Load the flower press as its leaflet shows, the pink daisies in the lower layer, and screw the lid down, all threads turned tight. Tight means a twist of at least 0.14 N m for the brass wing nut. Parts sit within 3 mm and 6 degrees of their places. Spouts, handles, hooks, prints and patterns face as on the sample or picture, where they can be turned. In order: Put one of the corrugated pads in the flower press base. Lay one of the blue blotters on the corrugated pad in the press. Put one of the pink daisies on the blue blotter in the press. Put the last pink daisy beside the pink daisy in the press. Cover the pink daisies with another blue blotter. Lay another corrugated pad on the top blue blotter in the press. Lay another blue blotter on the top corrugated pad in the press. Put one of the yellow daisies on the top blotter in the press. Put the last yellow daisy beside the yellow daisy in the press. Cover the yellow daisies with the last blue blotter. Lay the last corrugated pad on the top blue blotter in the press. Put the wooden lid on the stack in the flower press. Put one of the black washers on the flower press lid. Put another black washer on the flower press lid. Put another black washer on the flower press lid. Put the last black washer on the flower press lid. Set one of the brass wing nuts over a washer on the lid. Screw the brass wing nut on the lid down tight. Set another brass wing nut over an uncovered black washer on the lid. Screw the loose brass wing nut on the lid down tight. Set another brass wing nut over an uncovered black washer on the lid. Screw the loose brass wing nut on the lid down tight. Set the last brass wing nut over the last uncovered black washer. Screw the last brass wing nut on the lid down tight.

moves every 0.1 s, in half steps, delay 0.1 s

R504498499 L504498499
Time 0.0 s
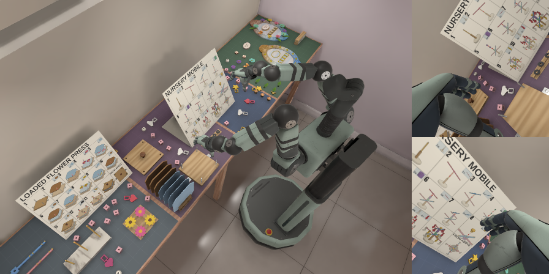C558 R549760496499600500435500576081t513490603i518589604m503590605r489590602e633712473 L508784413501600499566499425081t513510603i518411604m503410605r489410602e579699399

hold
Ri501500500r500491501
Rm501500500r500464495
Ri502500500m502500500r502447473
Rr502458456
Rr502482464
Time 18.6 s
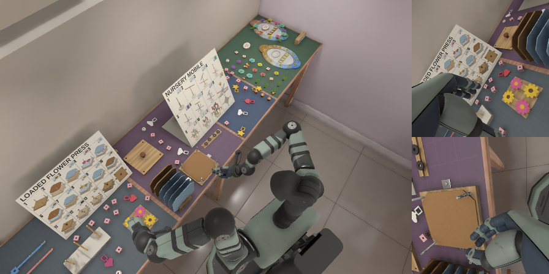C558 R521827406402518511519597515012t512527604i520551605m506551605r491534555e611768432 L446784317501600499563499422081t513510603i518411604m503410605r489410602e516699302

R481494485540468503500
R481494485540468501500
R481494485540468501500
R481494485538468502500
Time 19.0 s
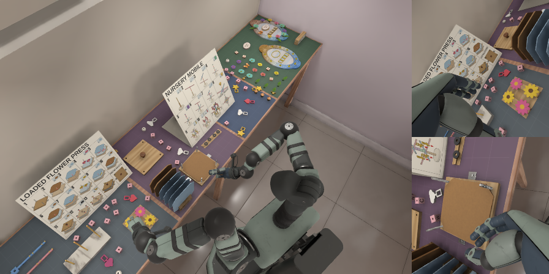C558 R517826402401516493511588545012t512527604i520551605m506551605r491534555e608769432 L446784317501600499563499422081t513510603i518411604m503410605r489410602e516699302

R481492485538468503500e506518500
R481492485540468503500e504518501
R482494487540468503500
R481494485540466501500
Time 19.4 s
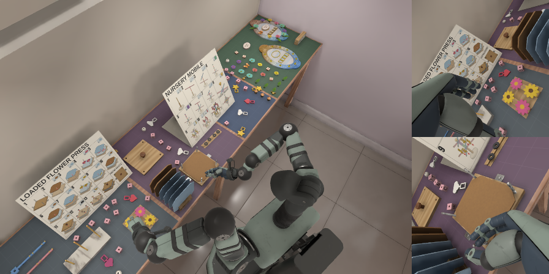C558 R512824399405519476496572570012t512527604i520551605m506551605r491534555e608772431 L446784317501600499563499422081t513510603i518411604m503410605r489410602e516699302

R481492485540466501500
R480490483540468503500
R479492483540468503500
R479492483540468501500
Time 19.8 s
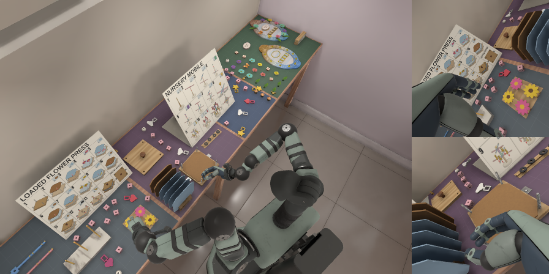C558 R508823395412528461477548584012t512527604i520551605m506551605r491534555e607773431 L446784317501600499563499422081t513510603i518411604m503410605r489410602e516699302

R480492483540466501500
R481490485538466503500
R480492483538468503500
R479492483540468503500e480492497
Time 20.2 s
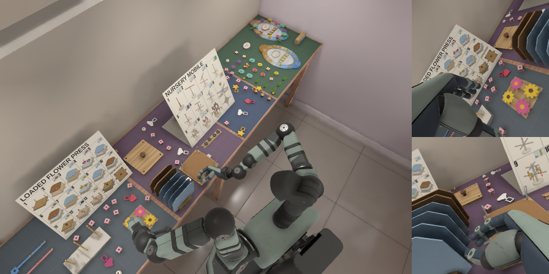C558 R504822391423540450456523587012t512527604i520551605m506551605r491534555e604771431 L446784317501600499563499422081t513510603i518411604m503410605r489410602e516699302

R480492483538470502500e482492497
R486492487528476502500e487490498
R491494492519484501500e491490498
R497498497e491494496
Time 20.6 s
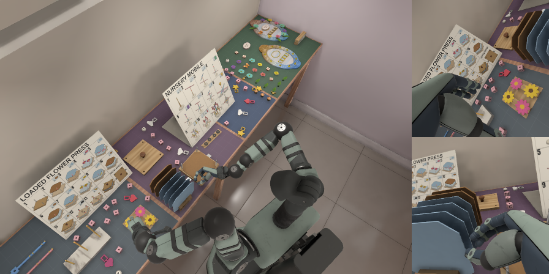C558 R500821388432551447439502580012t512527604i520551605m506551605r491534555e601769430 L446784317501600499563499422081t513510603i518411604m503410605r489410602e516699302

Re496496499
R502498499500500500500
hold
R501500498
R496506495
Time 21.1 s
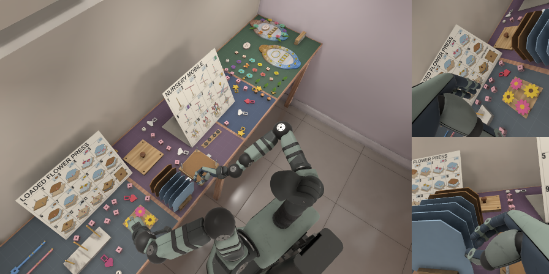C558 R500821388433553447438500579012t512527604i520551605m506551605r491534555e600767430 L446784317501600499563499422081t513510603i518411604m503410605r489410602e516699302

R491512492
R487514485
R484512482499500498500
R487508483
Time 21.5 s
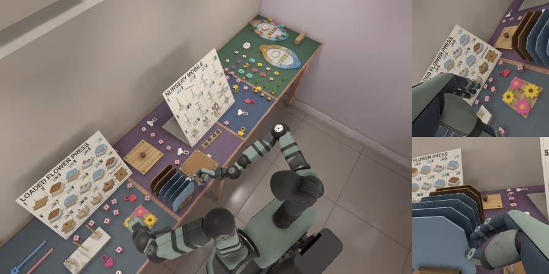C558 R498823387434553447438500579012t512527604i520551605m506551605r491534555e597769429 L446784317501600499563499422081t513510603i518411604m503410605r489410602e516699302

R492504488
R498502494
hold
hold
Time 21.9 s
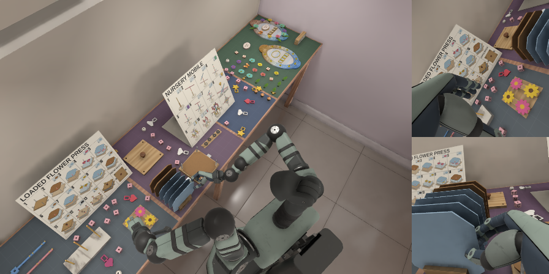C558 R495825384434553447438501579012t512527604i520551605m506551605r491534555e593770428 L446784317501600499563499422081t513510603i518411604m503410605r489410602e516699302

hold
Rt500501500i500499500m500498500
Rt500504500i500496500m500495500
Rm500495500
Rt500504500i500495500m500494500
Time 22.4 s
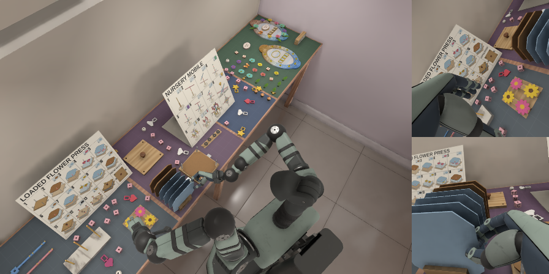C558 R495825384434553447438501579009t512528604i520550605m506549605r491534555e593770428 L446784317501600499563499422081t513510603i518411604m503410605r489410602e516699302

Rt500504500i500495500m500494500
Rt500504500i500495500
Rt500503499i500499499m499498498
Rt501510496i499497498m499495496r500500498
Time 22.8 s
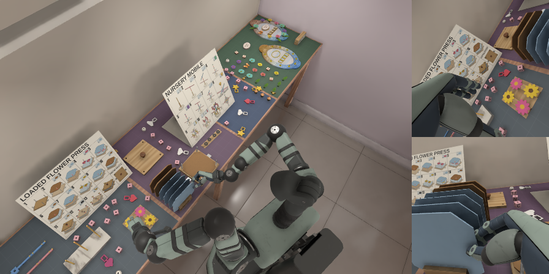C558 R495825384434553447438501579000t513532605i520544606m506544606r491534555e593770428 L446784317501600499563499422081t513510603i518411604m503410605r489410602e516699302

Rt502517493i498494497m499491495
Rt502518492i498493497m499490495r500500497
R502496499i498492497m499489495
R502486499m499489494r500500498
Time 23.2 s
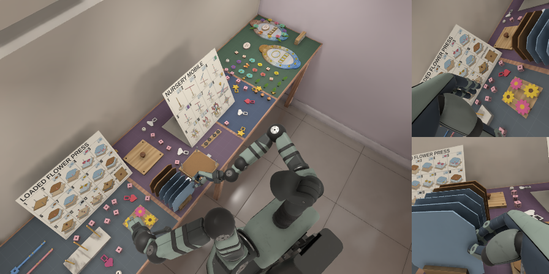C558 R495825384434553447438501579000t512534604i519544605m505544606r492534553e593770428 L446784317501600499563499422081t513510603i518411604m503410605r489410602e516699302

R504470499r500500498
R507448504r500500498
R512430511e526454505
R524418526i499493497r500501498
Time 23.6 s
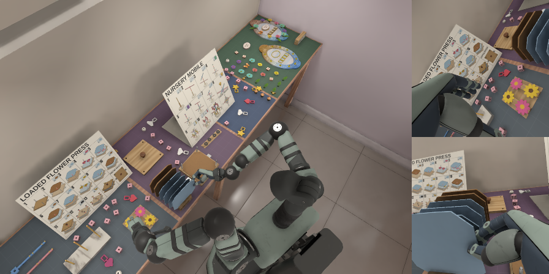C558 R496817385434553447438501578000t513534604i519543605m507543605r492534550e594765428 L446784317501600499563499422081t513510603i518411604m503410605r489410602e516699302

R536412539
R544408550
R544410552r500501498
R544416550498502499500
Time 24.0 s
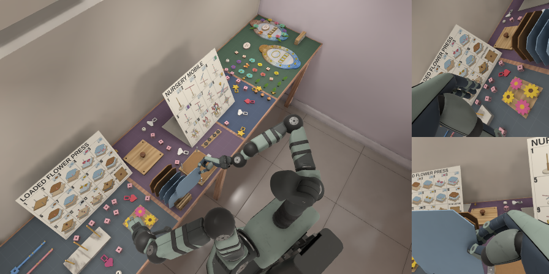C558 R503799393434553447438501579000t513534604i519543605m507543605r491535549e607752429 L446784317501600499563499422081t513510603i518411604m503410605r489410602e516699302

R541426548493506498500
R535454542480514497500
R529482535467524495500
R524508526460530493500
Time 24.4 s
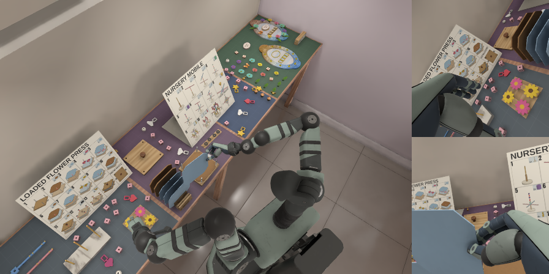C558 R511786403431549447444511582000t513534604i519543605m507543605r491535547e622745427 L446784317501600499563499422081t513510603i518411604m503410605r489410602e516699302

R521524521458532493500
R518534518457532494500e506520507
R515536515457532494500
R513538511458532493500
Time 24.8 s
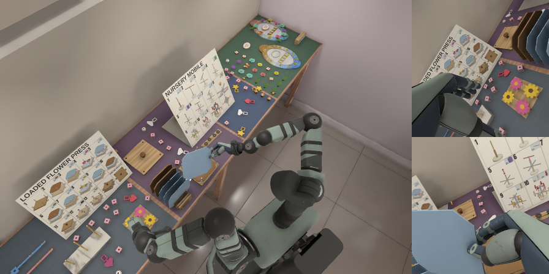C558 R515791408421536451465540585000t513534604i519543605m507543605r491535547e626746428 L446784317501600499563499422081t513510603i518411604m503410605r489410602e516699302

R513538509458532491500
R510538507456530492500
R508540506457532494500
R507542504457532494500i499494497m497489494r500501500
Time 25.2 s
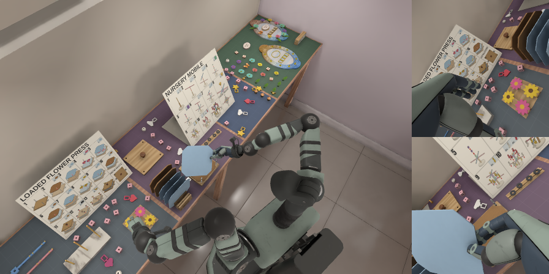C558 R517799410412526460486567573000t513534604i519543605m507543605r491535547e624749428 L446784317501600499563499422081t513510603i518411604m503410605r489410602e516699302

R509540504458532491500
R507538502458532491500
R506540500457532494500m500491495
R506540500457532494500
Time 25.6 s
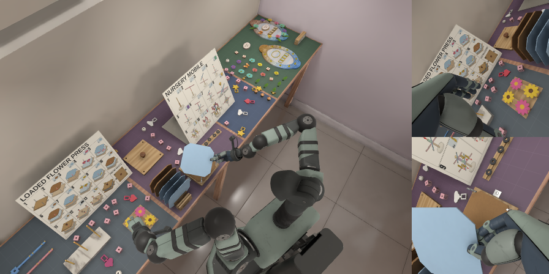C558 R518808412406520474505587549000t513534604i519544605m504542605r491536547e621751429 L446784317501600499563499422081t513510603i518411604m503410605r489410602e516699302

R507540502456532492500
R505540503458532491500m497490494e487526506
R504540501458530493500
R506540500457530494500
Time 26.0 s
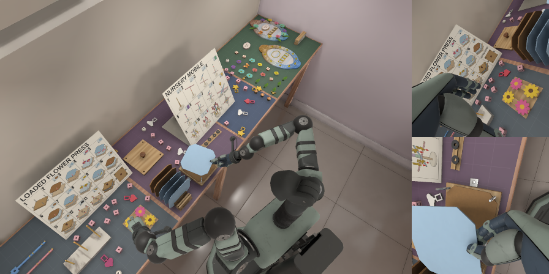C558 R518817413402520491518597517000t514534604i519544605m506542605r491536547e619755431 L446784317501600499563499422081t513510603i518411604m503410605r489410602e516699302

R506536500458530493500m499491495
R504528501469524494500
R502518499480516495500
R501508498489508499500
